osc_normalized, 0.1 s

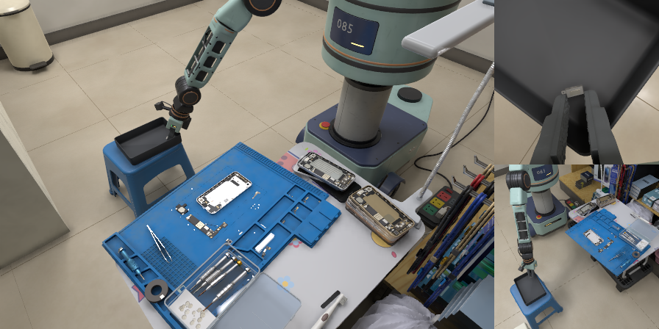R 582 -392 259, 34 -25 -91, -72 -69 -8, 16. Camera 945 521 1083, -44 -55 -71, -77 63 -1

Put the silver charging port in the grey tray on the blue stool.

[0.002, -0.001, 0.001, 0.000, 0.000, 0.000, 0.47]
